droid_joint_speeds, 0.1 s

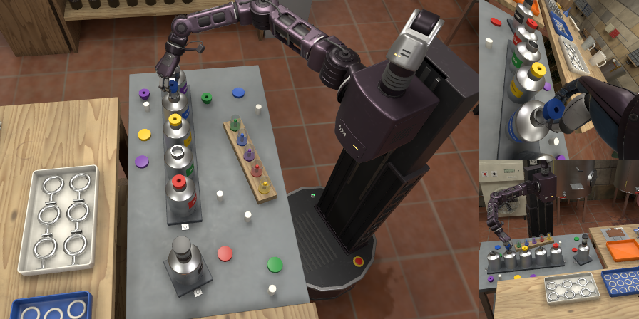R joints 93 83 -105 66 127 -56 -59, 453 -512 221, 0 0 -100, 88 48 0, 35, tips 12 14 104, 20 61 105, 6 61 105, -9 36 47, -18 35 43. Torso joints 701. Base. Camera 715 400 1250, -27 -45 -85, -88 47 4

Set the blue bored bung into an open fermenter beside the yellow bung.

[-0.11, -0.01, -0.03, -0.01, 0.10, 0.10, -0.09, 0.76, 0.000, 0.000, 0.000, 0.000, 0.000, 0.000, 0.000, 0.000, 0.000, 0.000, 0.000, 0.000, 0.000, 0.000, 0.000, 0.000, 0.000, 0.000, 0.00]
